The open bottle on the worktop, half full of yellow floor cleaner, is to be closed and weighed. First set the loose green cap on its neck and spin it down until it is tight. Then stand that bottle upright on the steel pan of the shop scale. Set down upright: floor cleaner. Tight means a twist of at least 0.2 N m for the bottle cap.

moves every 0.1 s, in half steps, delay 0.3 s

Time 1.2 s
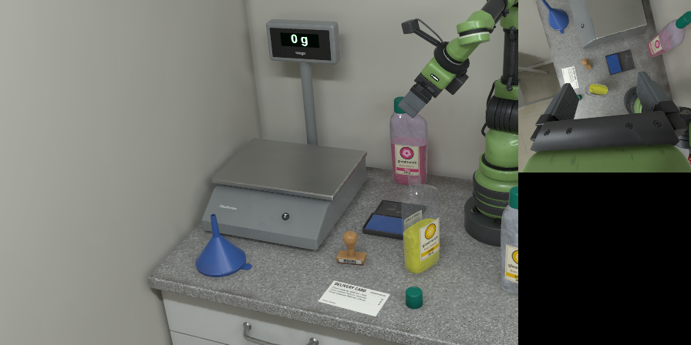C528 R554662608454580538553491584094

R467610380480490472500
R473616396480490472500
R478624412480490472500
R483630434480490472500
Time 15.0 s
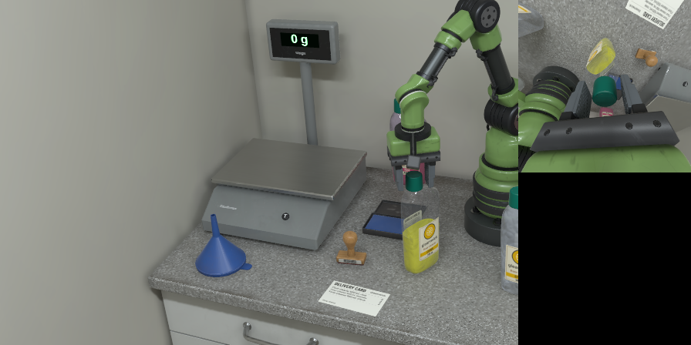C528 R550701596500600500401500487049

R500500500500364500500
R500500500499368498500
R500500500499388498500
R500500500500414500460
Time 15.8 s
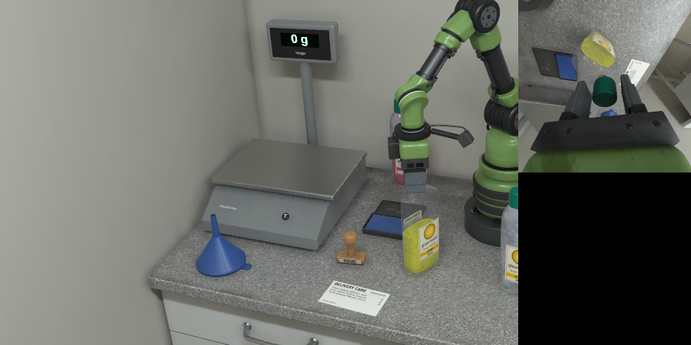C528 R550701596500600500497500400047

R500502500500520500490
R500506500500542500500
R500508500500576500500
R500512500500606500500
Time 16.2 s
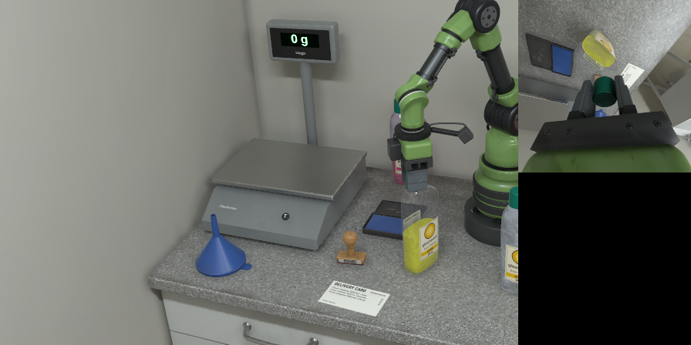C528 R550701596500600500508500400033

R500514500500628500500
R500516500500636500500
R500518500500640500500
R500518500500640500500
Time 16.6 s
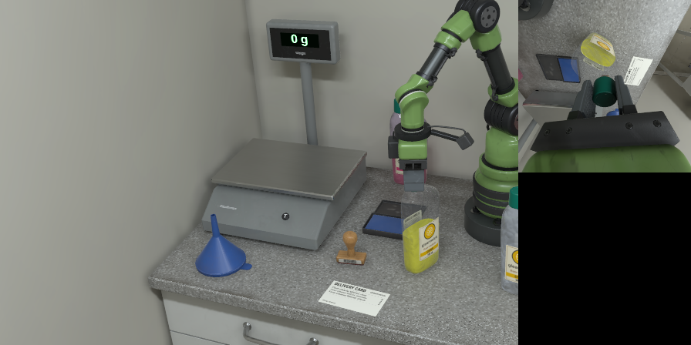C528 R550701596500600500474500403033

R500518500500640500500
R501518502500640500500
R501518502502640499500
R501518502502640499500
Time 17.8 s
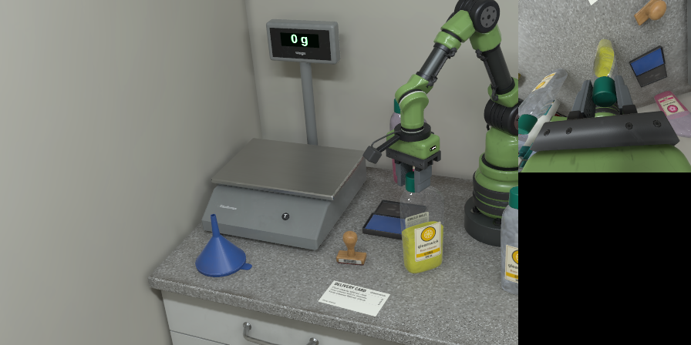C528 R550701596499600499438500578033

R501518502502504499500
hold
hold
hold
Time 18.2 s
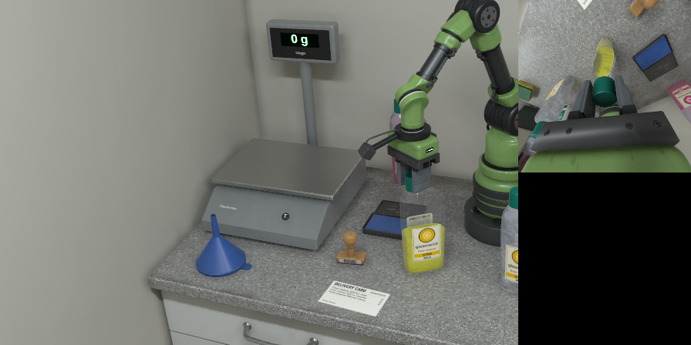C528 R550701596499600499448500586033

R503510503
R503502503502502499519
R503500503
hold
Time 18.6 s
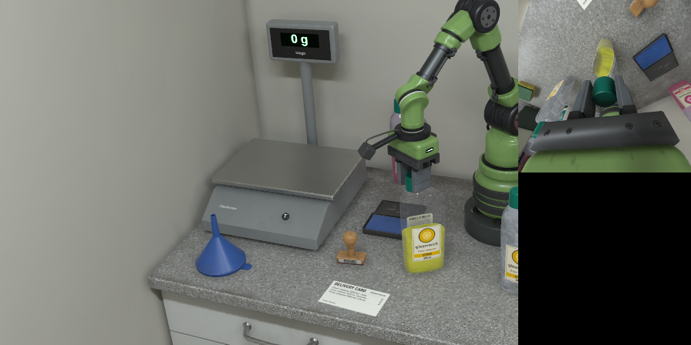C528 R550701596499600499449500586033

hold
R499498498498498501500
R499498498493492503500
R497500497485482507500
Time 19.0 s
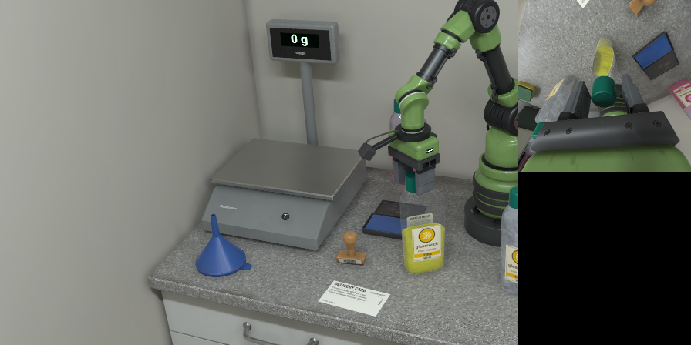C528 R550701597500600500450500586052

R498500494473468511500
R498498491463458517500
R497496490458452521500
R495496491459452526500
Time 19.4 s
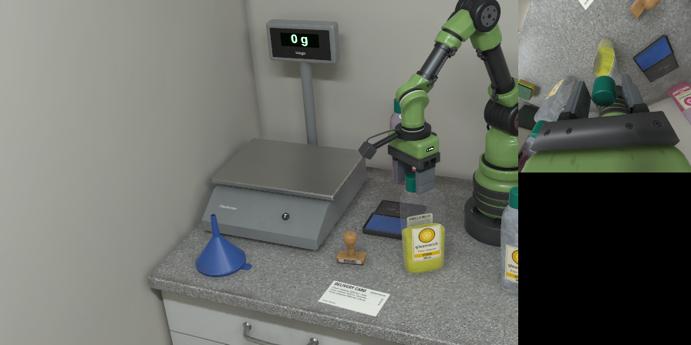C528 R550701596499600497447502584052

R495496494463456527500
R495496494466460528500
R498496494469464528500
R497496493471466528500
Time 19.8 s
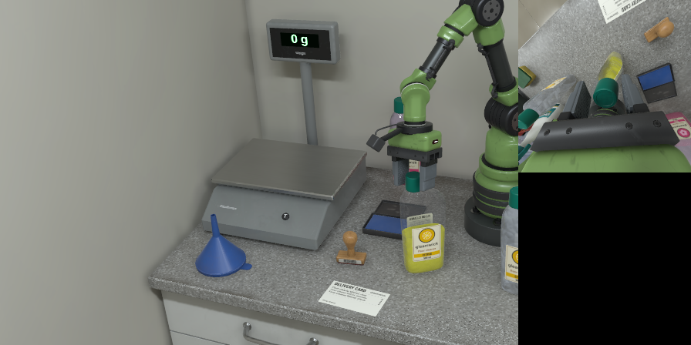C528 R550701595492596474427512567052

R498496494473466530500
R498496494473468530500
R496496495476474527500
R496496495482480522460
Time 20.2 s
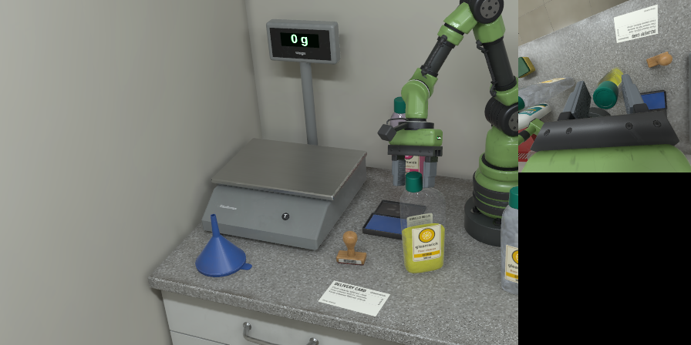C528 R549700594486588455413510548052

R497496497489488514460
R499498498496494508460
hold
R499500498500498503500
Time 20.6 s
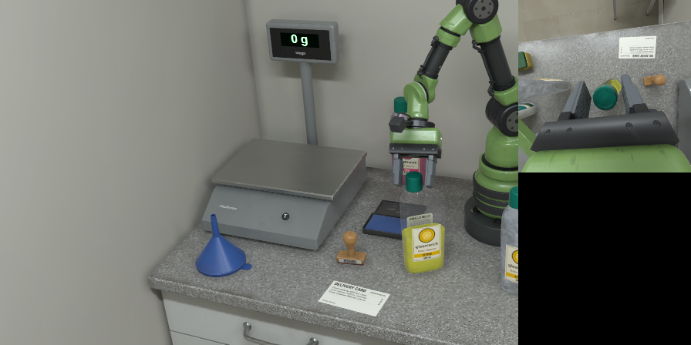C528 R549700593481578441406502533041

hold
hold
hold
R498484501
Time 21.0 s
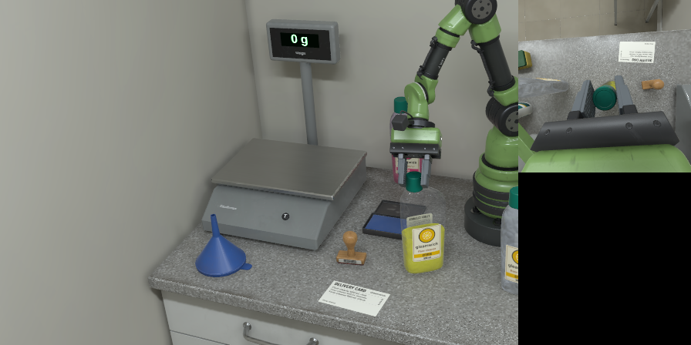C528 R549699593481577439405501531033

R498466501
R499438498498500501500
R500418500
R498402504500504500500
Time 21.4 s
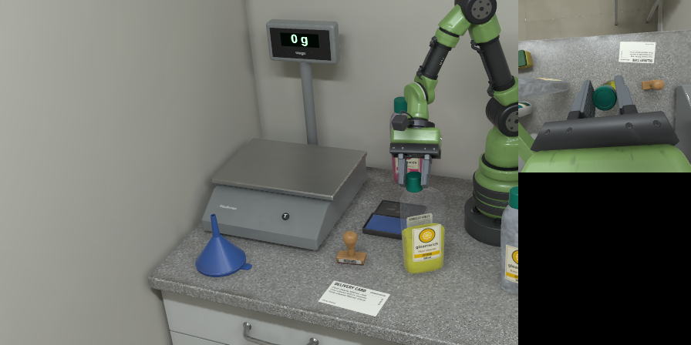C528 R549699593481577439405500530033

R496396514502508499500
R488396530502522499500
R481404549502536499500
R472420567502550499500
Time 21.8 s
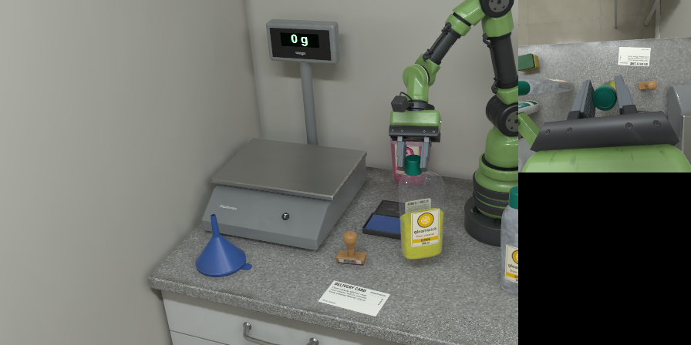C528 R549688593480576439405500530033

R465438575502556499500
R456456579502558499500
R449468580500560500500
R440476582501560502500
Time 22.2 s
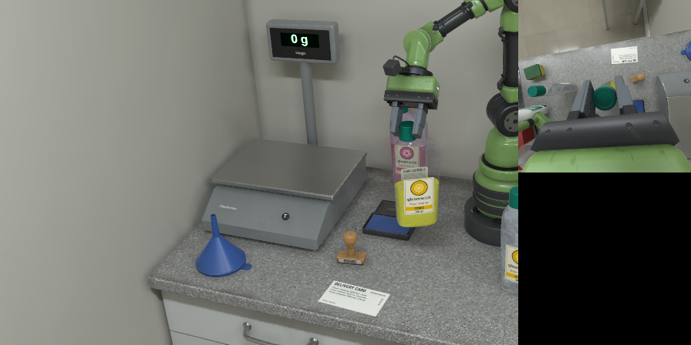C528 R546672599471577443411500545033

R434480584501560502500
R424484590500560500500
R416488596500560500500
R406494604500560500500
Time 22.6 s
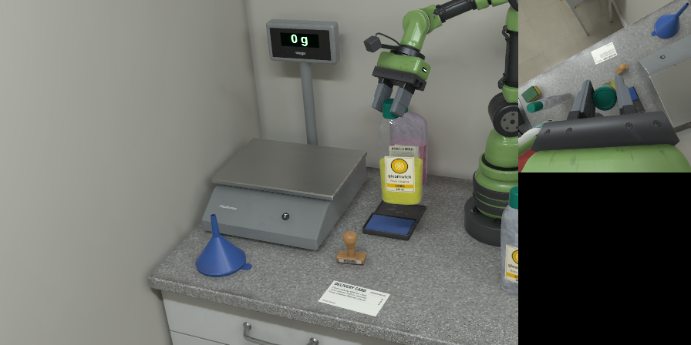C528 R539666612455577456430500572033

R402496610501560502500
R399500620501560502500
R400502627501558502500
R404504632500554500500
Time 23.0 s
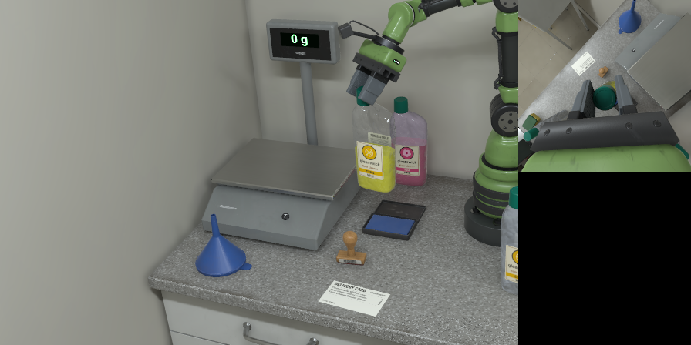C528 R526663627443578473457500590033

R408506634500550500500
R413508634501548502500
R419508632501546502500
R425508627501542502500
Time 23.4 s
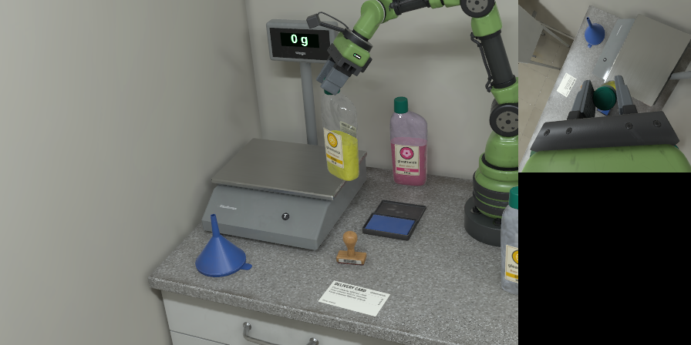C528 R510663647437578492488500599033

R432508617500538503500
R446508595501530504500
R461506570501522504500
R477504542
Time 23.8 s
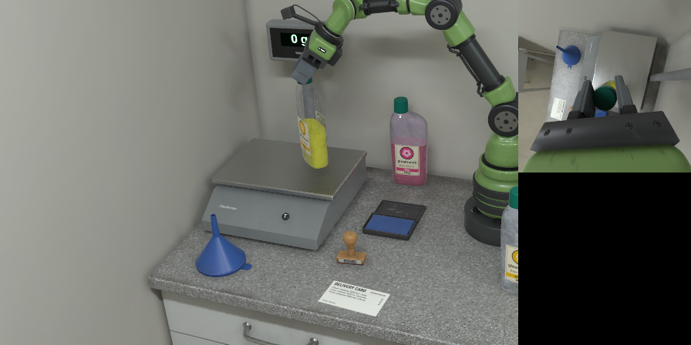C528 R497664668438578509514500599033

R488502520500506500500
hold
hold
hold
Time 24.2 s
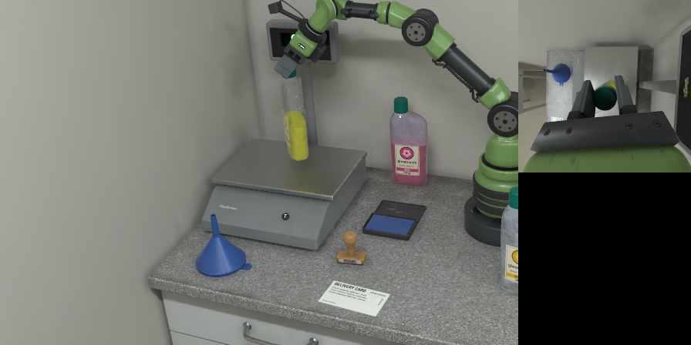C528 R490665681438576518528500596033

hold
R500510497
R500520497
R499530498
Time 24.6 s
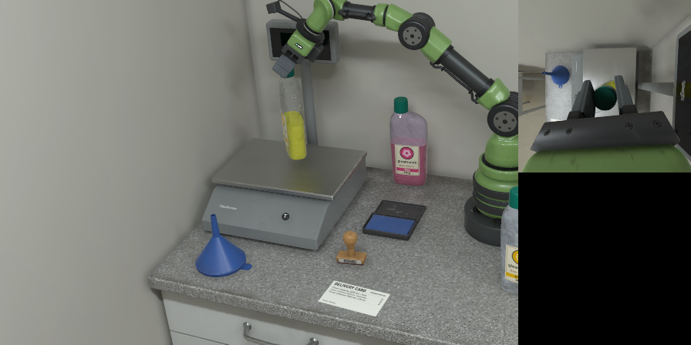C528 R489665682438577519529500596033

R500534500
R500532500
R503526500
R502518499
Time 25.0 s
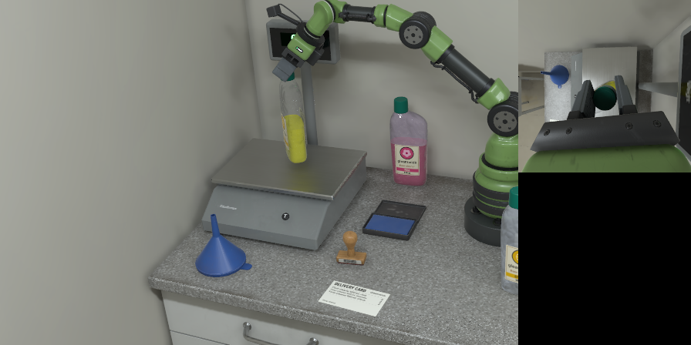C528 R489668682438577519529500596033

R502512499
R500508500
hold
hold
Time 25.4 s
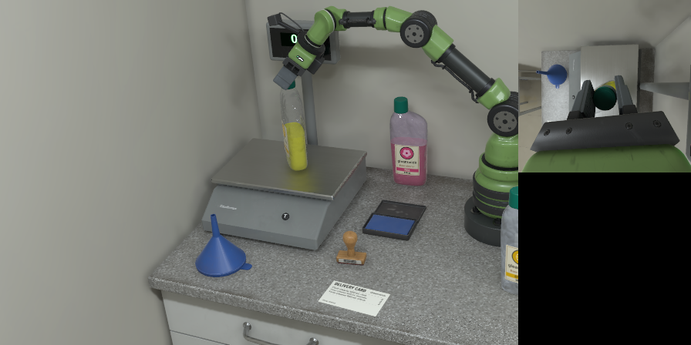C528 R489673682438577519529500596033

hold
R500506500500500500540
R500506500500500500540
R500506500500500500540
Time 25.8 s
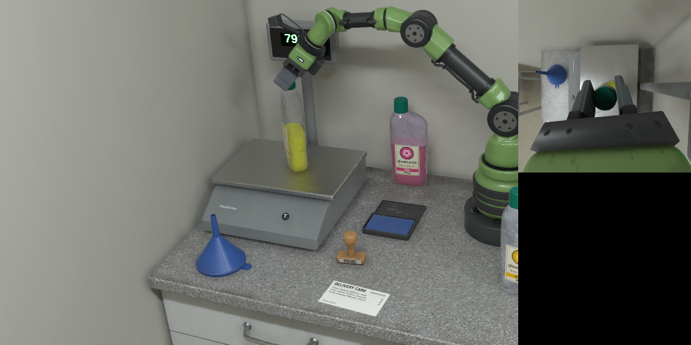C528 R489673682438576519529500596033

R500502500500500500519
hold
hold
R506492498500500500519
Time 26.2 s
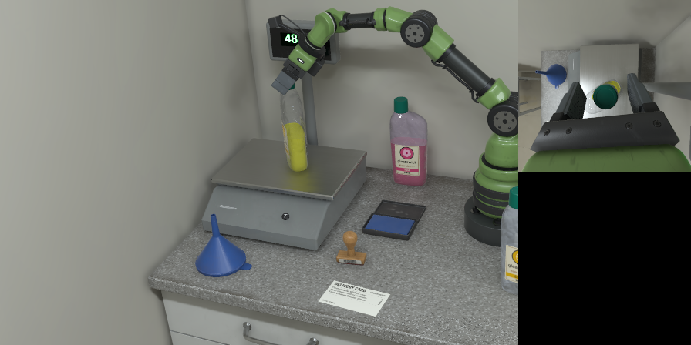C528 R489674682438576519529500596074

R518478493
R534458485
R555438476
R567426462
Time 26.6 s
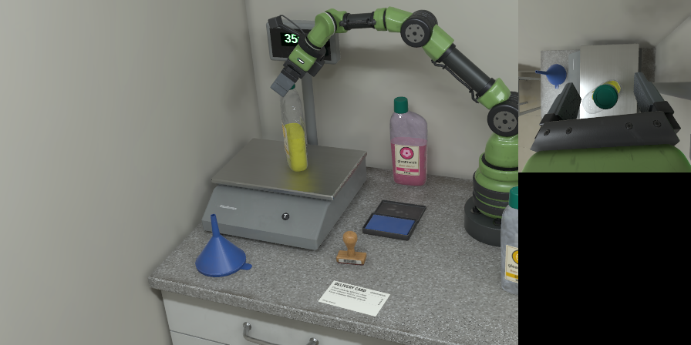C528 R489673682438576519529500596094

R572420449
R563428444
R549442450
R532460464
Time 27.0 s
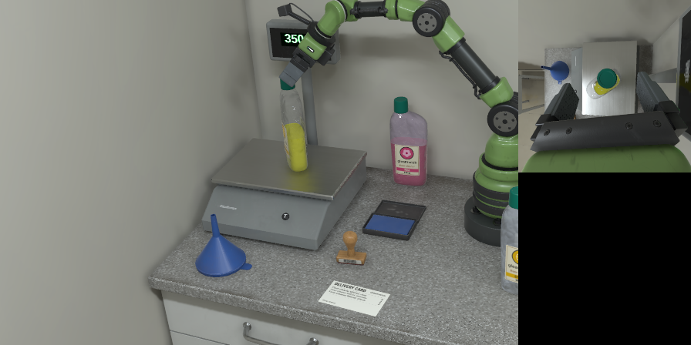C528 R495667679438576519529500596094

hold
hold
hold
hold
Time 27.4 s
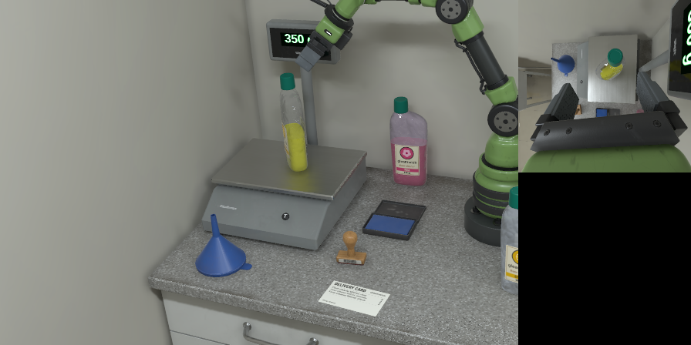C528 R505655671438576519529500596094

R500500500
hold
hold
hold
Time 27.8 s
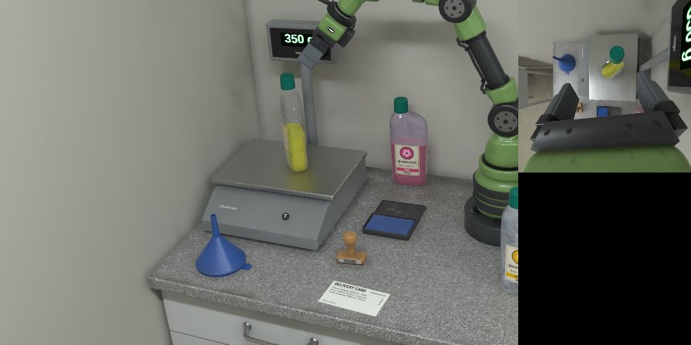C528 R506654670438576519529500596094

hold
hold
hold
hold
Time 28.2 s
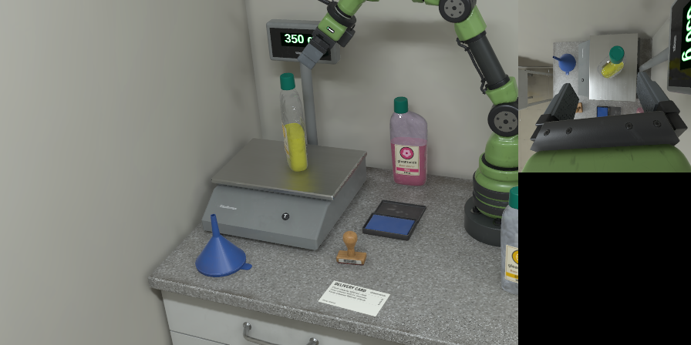C528 R506654670438576519529500596094

hold
hold
hold
hold
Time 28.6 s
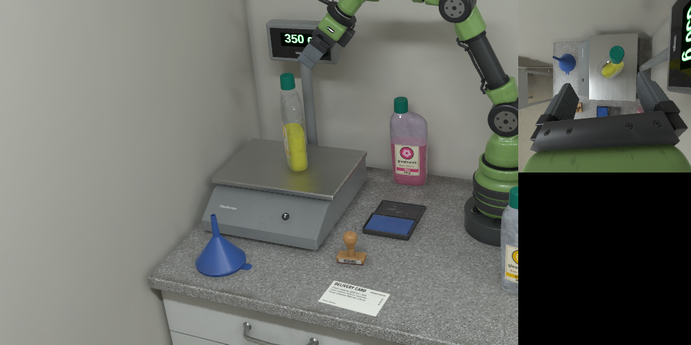C528 R506654670438576519529500596094

done
